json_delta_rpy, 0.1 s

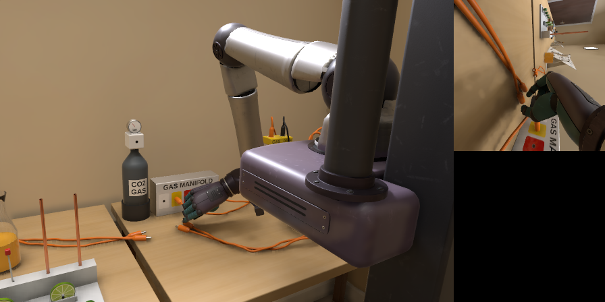R 531 70 810, 66 24 -71, -32 95 3, 11, tips 15 28 124, 15 65 126, 7 43 75, -10 40 67, -21 39 60. Base. Camera -303 462 1253, 83 -50 -25, -51 -86 4

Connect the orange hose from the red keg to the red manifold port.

{"arm": {"position": {"x": 1.5, "y": 1.4, "z": -2.6}}}
